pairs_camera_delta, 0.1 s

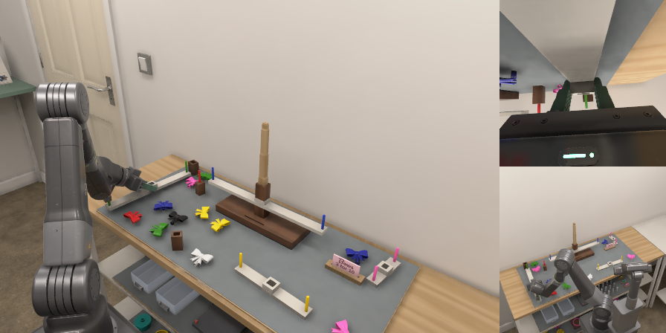R -374 74 1387, 53 28 80, -72 -34 60, 34. Base. Camera 773, 2 -88 -48

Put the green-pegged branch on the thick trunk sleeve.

position x=+2 y=-37 z=-23 rotation rx=+0.4 ry=+0.4 rz=+0.3 grip=-10 | base forward=+0 left=+0 turn_left=+0.0
